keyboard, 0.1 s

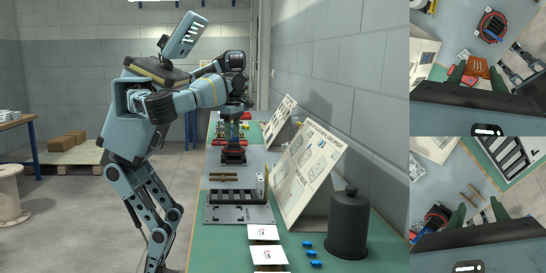R 102 302 1217, 0 100 0, -54 0 -84, 56. L 152 235 1585, 1 100 0, -97 1 -26, 53. Base. Camera 506, 0 24 97, 100 1 0

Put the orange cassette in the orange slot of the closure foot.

L> a5 r7 s22 e4 x10
